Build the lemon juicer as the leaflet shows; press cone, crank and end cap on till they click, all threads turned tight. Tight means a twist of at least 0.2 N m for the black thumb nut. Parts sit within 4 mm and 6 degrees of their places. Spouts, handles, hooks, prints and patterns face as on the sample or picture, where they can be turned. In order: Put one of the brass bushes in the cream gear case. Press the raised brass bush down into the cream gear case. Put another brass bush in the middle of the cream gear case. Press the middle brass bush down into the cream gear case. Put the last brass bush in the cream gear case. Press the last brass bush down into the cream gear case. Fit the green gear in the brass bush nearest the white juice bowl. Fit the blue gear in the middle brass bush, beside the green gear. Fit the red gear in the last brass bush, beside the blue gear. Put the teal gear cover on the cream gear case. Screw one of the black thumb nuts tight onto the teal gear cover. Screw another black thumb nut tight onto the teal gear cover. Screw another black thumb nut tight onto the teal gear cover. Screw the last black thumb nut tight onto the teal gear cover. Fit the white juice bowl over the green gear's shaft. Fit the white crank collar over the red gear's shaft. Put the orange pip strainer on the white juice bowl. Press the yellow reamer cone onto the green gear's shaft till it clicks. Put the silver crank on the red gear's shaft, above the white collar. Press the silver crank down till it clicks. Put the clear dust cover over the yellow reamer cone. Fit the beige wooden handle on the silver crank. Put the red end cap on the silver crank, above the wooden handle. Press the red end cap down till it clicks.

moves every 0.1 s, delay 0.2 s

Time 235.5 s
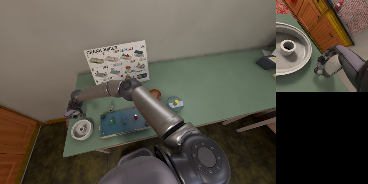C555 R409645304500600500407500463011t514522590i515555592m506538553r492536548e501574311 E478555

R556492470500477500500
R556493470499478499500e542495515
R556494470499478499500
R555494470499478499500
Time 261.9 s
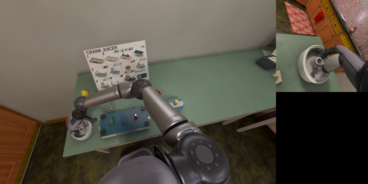C555 R420648287500600500426500433024t513520605i520556605m505557605r492534555e506585313 E478555

Rt501512497m500494498r500500498
Rr500500498
Rt501512497i499493498r500500498
hold
Rt501513497r500500498
R503492500t501514497m500493498r500500498
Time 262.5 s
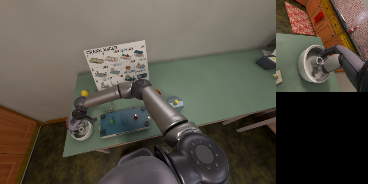C555 R420648287500600500426500433022t513522604i520556605m505557605r492534551e506585313 E478555

R509479501r500500498
R519464503t501514496i499492498r500501498
R531455505e532474516
R541451506t502517495m499492497
R546451507i499491498r500501499
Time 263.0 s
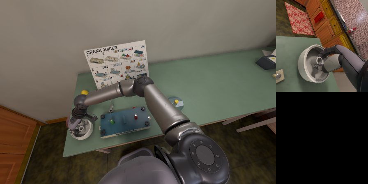C555 R424640288500600500426500433022t513522605i520556605m506556605r492535548e513578317 E478555

R548453508
R549455508
R552466509e556487504
R557482509
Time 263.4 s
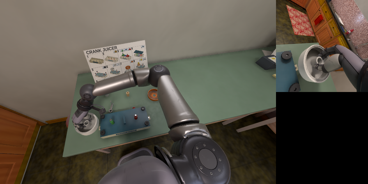C555 R439624291499600501426500433021t513522604i521556605m505556605r492536547e529568321 E478555

R556497509
R549505508
R534505505
R518503502
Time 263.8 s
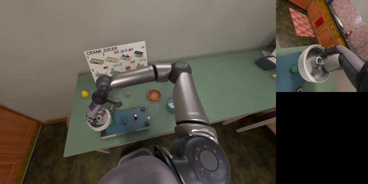C555 R458619295499600500426500433021t513522604i521556605m505556605r492536547e549569321 E478555

hold
hold
hold
hold
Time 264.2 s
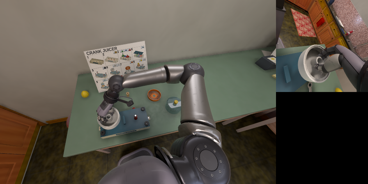C555 R465621296500600500426500433021t513522604i521556605m505556605r492536547e553569320 E478555

R499501499
R499503500500500501500
R499505500
R499506500500500501500
R499506500500500501500
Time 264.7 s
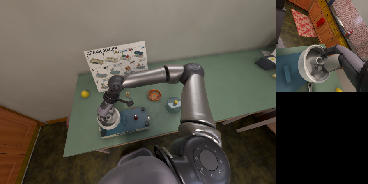C555 R465621296499600500426500433021t513522604i521556605m505556605r492536547e554570320 E478555

R499506499
R499506499
R500506499
R500506499
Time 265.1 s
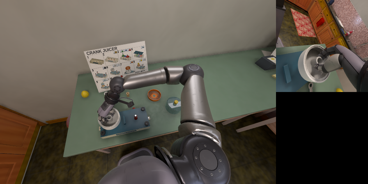C555 R465624296498600500426499433021t513522604i521556605m505556605r492536547e554571320 E478555

R500505499
R499505499
R499505499
R499504499i498490497
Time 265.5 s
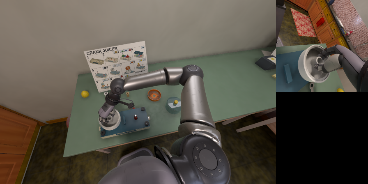C555 R465626296498600500426499433021t513522604i521556605m505556605r492536547e554572320 E478555

hold
hold
hold
R499507499
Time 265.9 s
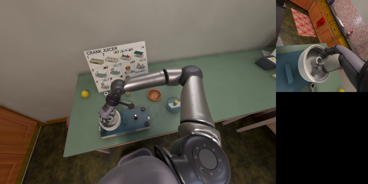C555 R465627296498600500426499433021t513522604i520556605m505556605r492536547e554572320 E478555

R499514499
R499521499
R500522499
R500519499
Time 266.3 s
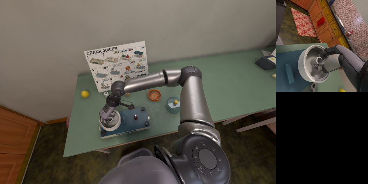C555 R465631296498600500426499433021t513522604i520556605m505556605r492536547e553574320 E478555

R500513499e499511499
R499507499e500506500
R499503499e500503500
Re501502500
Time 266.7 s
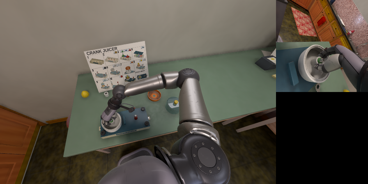C555 R465637296498600500426499432021t513522604i520556605m505556605r492536547e553577320 E478555

hold
hold
hold
Rt502513497i498493498m501495498
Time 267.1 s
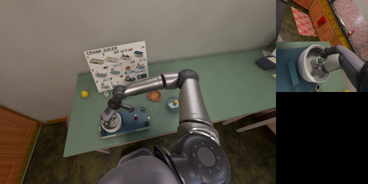C555 R465637296498600500426499433021t513522604i520556605m505556605r492536547e553577320 E478555

R500499499t501504499i499497499m500498499
Rt500499500i500501500m500501500
Rt500498500i501502500m499502500
R499498499t500497500i500503500m500503500
R499494500t500496500i500504500m500504500
R498482502500501500500t500492500i500508500m500507500r500499504
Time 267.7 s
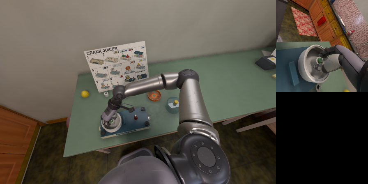C555 R465637296498600500426499433026t513520605i520558605m504558605r492536547e553577320 E478555

R496472507500503500500t500494500m500506500
R489473524500507500500r500499505
R482484541500511499500m501502500r500499504
R477498555500514499500r500499504e484502503
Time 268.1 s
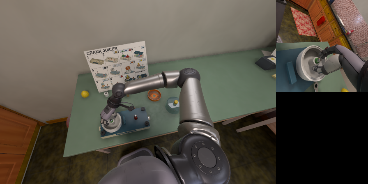C555 R464631298498600500425498434039t513513605i520565605m505565605r492535550e553573320 E478555

R476508559500515499500e481509503
R476515559500515500500
R477520557500515500500
R477523557501515500500
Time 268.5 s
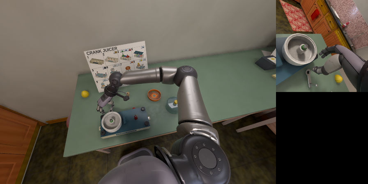C555 R457630316499600500415499447041t513513605i520566605m505566605r492534555e547575321 E478555

R477524556501515500500
R477524556501515500500e463517499
R478523554501515499500e461518496
R481520547501513499500
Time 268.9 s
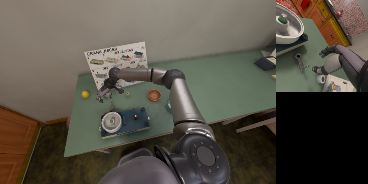C555 R449639336499600499407499463041t513513605i520566605m506566605r492534555e535581321 E478555

R485515536501510500500
R490509521501506500500
hold
hold
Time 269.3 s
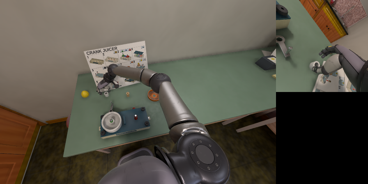C555 R443644352500600499403500477041t513513605i520566605m506566605r492534555e524584319 E478555

hold
hold
R500508499
R501515499
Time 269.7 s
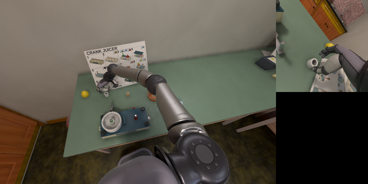C555 R442645353500600500402500478041t513513605i520566605m506566605r492534555e522584319 E478555

R501519498
R500515498
R499509499
hold
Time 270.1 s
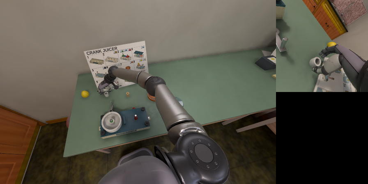C555 R442650353500600500402500478041t513513605i520566605m506566605r492534555e522587318 E478555

hold
R500499498
hold
hold
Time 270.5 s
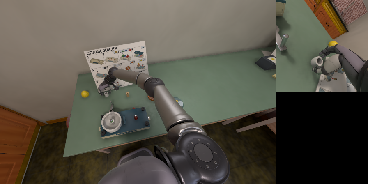C555 R442651353500600500402500478041t513513605i520566605m506566605r492534555e521588318 E478555

Rt500504500i500496500m500496500
Rt500505500i500495500m500495500
Rt500505500i500495500m500495500
Rt500505500i500495500m500495500
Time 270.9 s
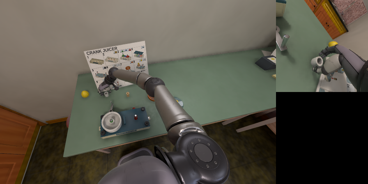C555 R442651353500600500402500478035t513515605i520563605m506563605r492534555e521588318 E478555

Rt500504500i500495500m500495500
Rt500504500i500495500m500495500
Rt500504500i500495500m500495500
Rt499500500m500501500
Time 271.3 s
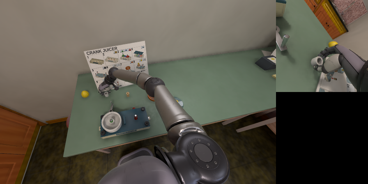C555 R442651353500600500402500478026t513519605i520558605m506558605r492534555e521588318 E478555

Rt500506498i499498499m500498499
Rt501512497i499496499m500496498r500500498
hold
Ri499495499m500495499r500500497
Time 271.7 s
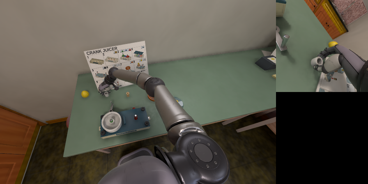C555 R442651353500600500402500478024t513520604i520556605m506557605r492534555e521588318 E478555

Rm499495498
Rr500500498
Rr500500498
hold
R501497498r500500498
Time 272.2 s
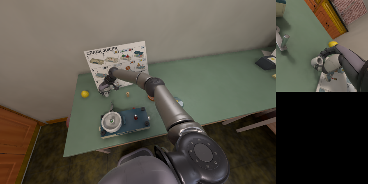C555 R442651353500600500402500478024t513521604i520556606m505557605r492534551e521588318 E478555

R505486494500497500500
R512473488500493500500r500501498
R523463479500488500500e537482509
R533460471500484500500
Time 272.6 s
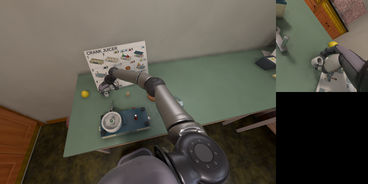C555 R443649352500600500403500476024t513521604i520556606m505557605r492534549e525585319 E478555

R539461465500482500500t501511497i499494498r500501499
R542464462500481500500t501513497i499493498m500494498
R545473458500481500500t501514497
R547481456499481500500i499493498r499501499e550492493
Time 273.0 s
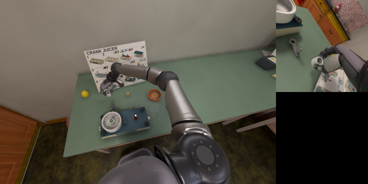C555 R454636343500600501409500459023t513521604i520556605m505557605r492535548e541578321 E478555

R549486454499482500500m500493498e548497490
R549488454499482500500
R550489454499481499500
R549489454499481499500
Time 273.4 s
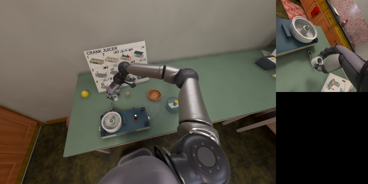C555 R470630328499600501420500440023t513521604i520556605m505556605r491536547e558576318 E478555

R548490455499481499500
R546491457500482500500
R541495463500484500500e532500480
R533498470499488500500e526503482
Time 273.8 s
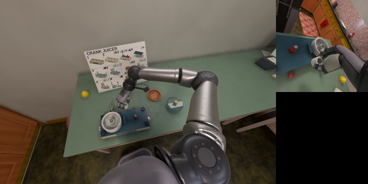C555 R488626313500600500435500424023t513521604i520556605m505556605r491536547e573574312 E478555

R520500481499493499500
hold
R501500497
Rt500514496
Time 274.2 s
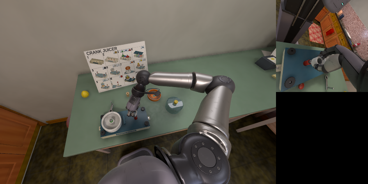C555 R498625304499600500446500416023t513521604i520556605m505556605r491536547e579574308 E478555

hold
hold
R500502499499499501500
R500504499498499503500
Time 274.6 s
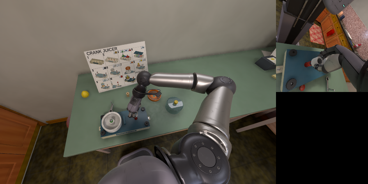C555 R498626304500600500446500416023t512521604i520556605m505556605r491536547e579574308 E478555

R501506500498500503500
R501506500498500503500
R500506500
R499506499500500501500
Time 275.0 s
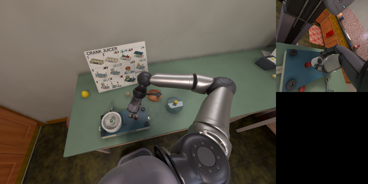C555 R499627304497600498446497416023t512521604i520556605m505556605r491536547e580575307 E478555

R499506499
R499506499
R500505499
R499505499
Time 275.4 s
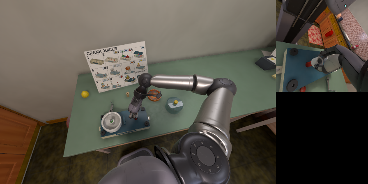C555 R499629304496600498446496416023t512521604i520556605m505556605r491536547e580576307 E478555

R499506499
R499506499
hold
hold
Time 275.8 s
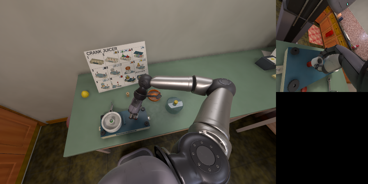C555 R499632304496600497446496416023t512521604i520556605m505556605r491536547e580577307 E478555

R499500500
hold
hold
R499506499
R499512499
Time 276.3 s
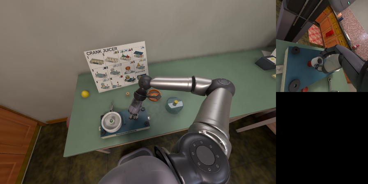C555 R499632304496600498446496416023t512521604i520556605m505556605r491536547e580577307 E478555

R500516499
R500516499
R499513499
R499510499
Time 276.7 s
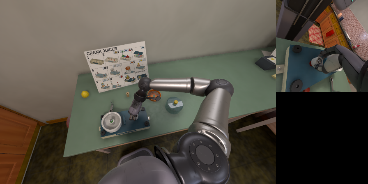C555 R499637304496600497446496416023t512521604i520556605m505556605r491536547e580578307 E478555

hold
hold
hold
Rt501510498i499494499m501495499
